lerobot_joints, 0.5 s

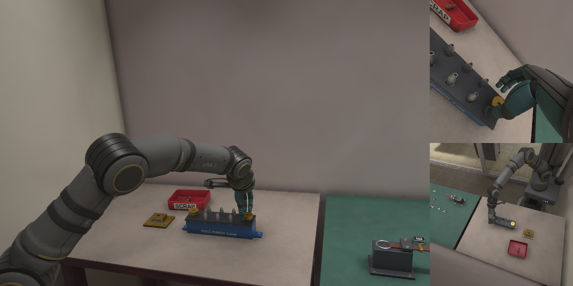R joints 55 40 35 80 1 35 -40, 570 -219 63, 0 0 -100, 99 12 0, 40, tips 14 11 105, 20 64 106, 5 63 105. Torso joints 458. Camera -260 -556 534, 86 43 -28, 42 -90 -8
{"j1.pos": 54.7, "j2.pos": 40.2, "j3.pos": 35.0, "j4.pos": 79.7, "j5.pos": 0.9, "j6.pos": 35.5, "j7.pos": -40.1, "grip.pos": 49, "thumb_x.pos": 13.9, "thumb_y.pos": 11.5, "thumb_z.pos": 104.6, "index_x.pos": 19.8, "index_y.pos": 64.0, "index_z.pos": 105.6, "middle_x.pos": 5.0, "middle_y.pos": 63.3, "middle_z.pos": 105.1, "t1.pos": 457.9}

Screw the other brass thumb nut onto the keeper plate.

{"j1.pos": 49.4, "j2.pos": 45.7, "j3.pos": 33.2, "j4.pos": 70.0, "j5.pos": -1.1, "j6.pos": 39.2, "j7.pos": -38.9, "grip.pos": 37, "thumb_x.pos": 12.2, "thumb_y.pos": 21.8, "thumb_z.pos": 103.2, "index_x.pos": 19.7, "index_y.pos": 64.1, "index_z.pos": 105.6, "middle_x.pos": 4.9, "middle_y.pos": 63.3, "middle_z.pos": 105.0, "t1.pos": 457.9}
